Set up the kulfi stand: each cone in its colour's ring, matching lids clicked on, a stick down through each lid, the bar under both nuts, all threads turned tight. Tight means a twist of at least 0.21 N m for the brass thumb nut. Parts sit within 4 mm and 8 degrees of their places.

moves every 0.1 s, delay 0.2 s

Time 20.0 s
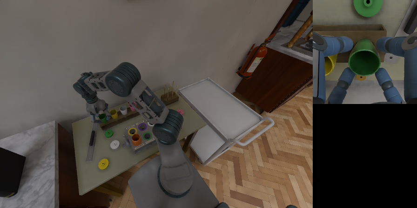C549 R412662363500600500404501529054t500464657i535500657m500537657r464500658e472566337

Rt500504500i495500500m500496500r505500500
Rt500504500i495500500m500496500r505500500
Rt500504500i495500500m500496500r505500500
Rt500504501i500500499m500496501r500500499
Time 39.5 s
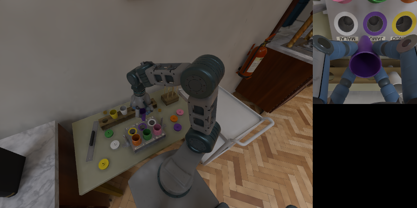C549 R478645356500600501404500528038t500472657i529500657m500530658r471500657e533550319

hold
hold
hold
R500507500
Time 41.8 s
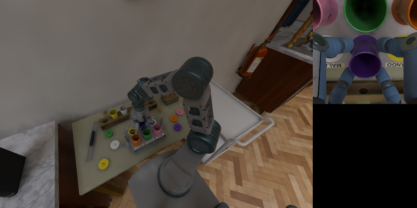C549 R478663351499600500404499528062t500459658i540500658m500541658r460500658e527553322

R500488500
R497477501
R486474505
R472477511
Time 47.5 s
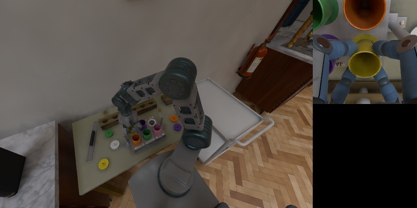C549 R462662343500600500404500528038t500471657i529500658m500528658r471500658e516554323

R500501500t500504498i493500497m500492496r507500497
Rt500501499i498500499m500497499r503500499
R500501500t500499500i501500500m500501500r499500500
Rt500497500i503500500m500503500r497500500
Rt500495500i505500500m500505500r495500500
Rt500485500i515500499m500516499r485500499
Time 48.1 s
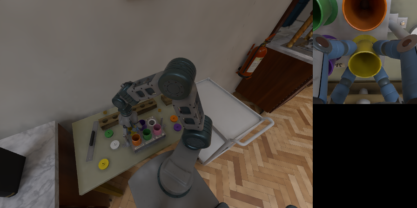C549 R462663343500600500404500528042t500469657i530500658m500530658r470500658e516554323

Rt500489501i512500500m500513500r488500500
Rt500493500m500509500
hold
R500498500
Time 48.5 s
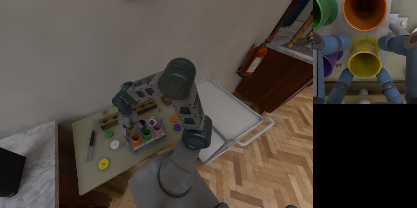C549 R462663343500600500404500528067t500457658i541500657m500543658r458500657e516554323

R500488500i503500500
R499478503
R493476513i501500500e505499501
R486480527e495506508
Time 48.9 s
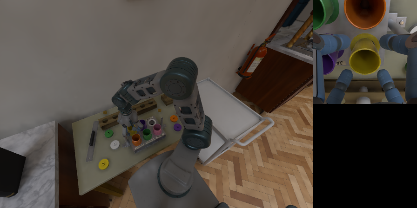C549 R462658343499600500404499528067t500457657i544500657m500543658r457500658e519553322

R478488542i499500500e481511519
R473495552
R470501556
R472504554
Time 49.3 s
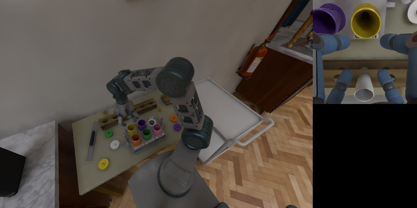C549 R453652360500600499404500528067t500457657i543500657m500543658r457500658e511557330

R478506544
R484508531
R491505516
R497502505
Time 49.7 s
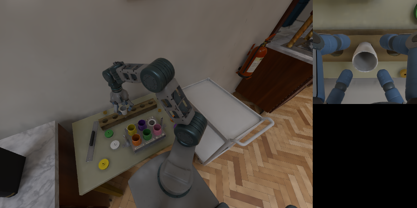C549 R444654379500600499404500528067t500457657i543500657m500543658r457500658e500564341

hold
hold
R500506499t500504500i495500500m500494500r505500500
R500513499
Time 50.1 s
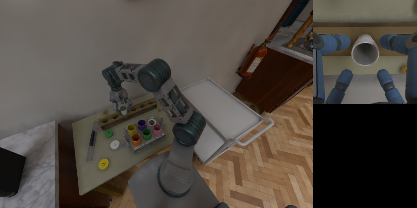C549 R443655380500600500404500528067t500457657i543500657m500543658r457500658e499565342

R500516500t500504500r505500500
R500514500t500504500i495500500m500494500r505500500
R500510500t500504500i496500500m500494500r505500500
R500505500t500504500i496500500m500494500r505500500
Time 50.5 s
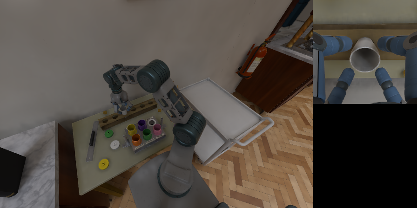C549 R443661380500600500404500528056t500462657i538500657m500537658r462500658e498567343

R500502500t500504500i496500500m500494500r505500500
Rt500504500i496500500m500494500r505500500
Rt500504500i496500500m500494500r505500500
Rt500504500i496500500m500494500r505500500
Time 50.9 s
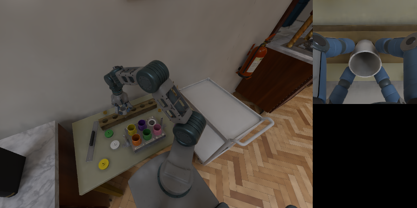C549 R443662380500600500404500528044t500467657i533500657m500530658r468500658e497567343

Rt500499500i496500500m500499499r505500500
Rt500499500i496500500r500500499
Rt500503499i497500499m500494498r504500498
Rt500507498i493500497m500489496r509500496
Rt500508498i491500496m500488496r511500496
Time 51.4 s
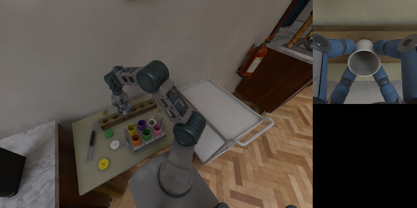C549 R443662380500600500404500528042t500467657i530500658m500528658r470500658e497567343

hold
Rt500506498
R500498500m500489496
R500486500
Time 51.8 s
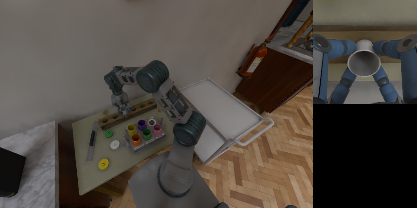C549 R443662380500600500404500528038t500469657i529500657m500527658r471500657e497567343

R500473500
R501465499
R504464498
R516468494500500499500
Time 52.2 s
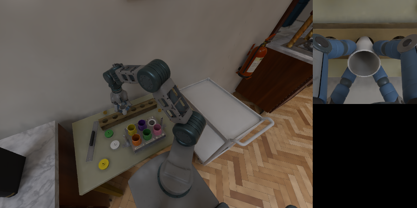C549 R443654380499600500404499528038t500469657i529500657m500527658r471500657e499564341

R530474488
R545482481e542485478
R554488477
R559494476
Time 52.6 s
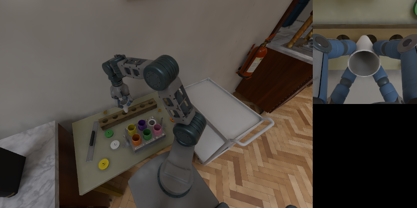C549 R452642376500600500404500528038t500469657i529500657m500527658r471500657e512557334

R559499476
R557505476
R554510477
R541516483
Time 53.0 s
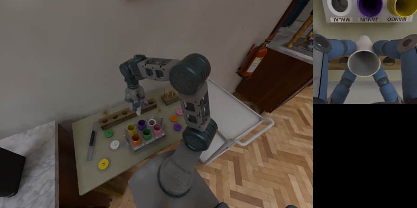C549 R477640366500600501404499528038t500469657i529500657m500527658r471500657e533550321

R525518490
R511512496
R504504498
hold
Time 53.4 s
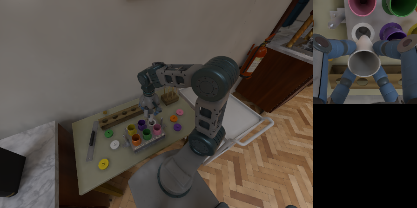C549 R492646360500600500404500528038t500469657i529500657m500527658r471500657e540549316

hold
R498507501
R498515502499500499500
R498522501
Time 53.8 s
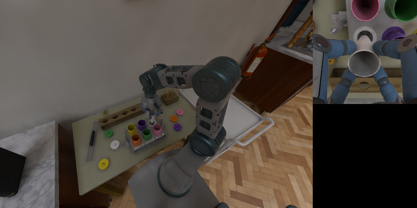C549 R493647360500600500404500528038t500469657i529500657m500527658r471500657e540549316

R499525501499500500500
R500523500
R500519500
R499513500i493500498m501488496
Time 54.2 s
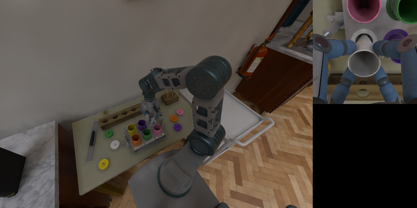C549 R492657360501600498404501528038t500469657i529500657m500527658r471500657e535551321

R500508500
R500504500
hold
R500500500
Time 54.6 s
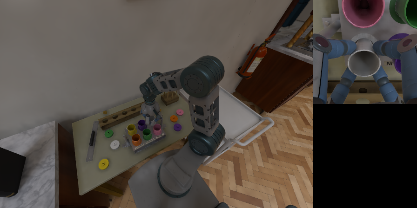C549 R492662360501600498404501528038t500469657i529500657m500527658r471500657e533552323

hold
Rt500505499i494500498m501491497r507500498
R500501500t500502499i498500499m500497499r502500499
Rt500499500i501500500m500501500r499500500
R500501500t500497500i503500500m500503500r497500500
Rt500495500i505500500m500505500r495500500
Rt500486500i513500500m500518499r486500500
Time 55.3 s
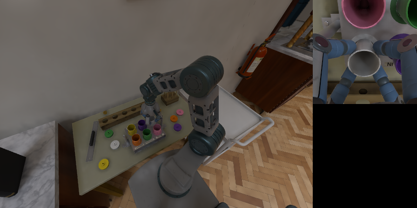C549 R492662360501600499404501528041t500468657i530500657m500528658r470500657e533552323

Rt500490500i511500500m500514499r488500500
Rt500494500
Rr497500500
R500498500i499500500m500499500r501500500
